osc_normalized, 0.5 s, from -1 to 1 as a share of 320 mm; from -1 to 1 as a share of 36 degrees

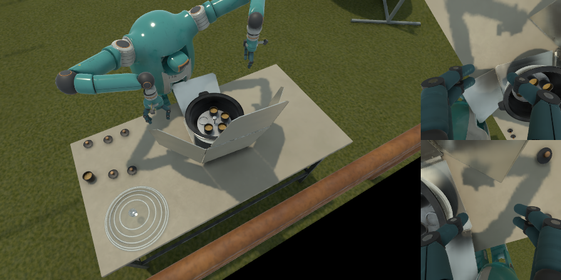R 353 -262 249, 12 -3 -99, -48 -88 -3, 73, tips 0 -46 145, 12 44 147, -12 44 147. L 386 312 332, 0 0 -100, 82 -58 -1, 51, tips 0 35 146, 12 -33 147, -12 -34 147. Base. Camera 1067 -485 1185, -41 32 -85, 62 79 0

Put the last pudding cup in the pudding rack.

[-0.068, -0.437, -0.081, 0.035, 0.043, -0.118, -0.15, 0.000, 0.000, 0.000, 0.000, 0.000, 0.000, 0.000, 0.000, 0.000, 0.000, 0.000, 0.000, 0.000, 0.000, 0.000, 0.18, 0.000, 0.000, 0.000, 0.000, 0.000, 0.000, 0.000, 0.000, 0.000, 0.000, 0.000, 0.000]
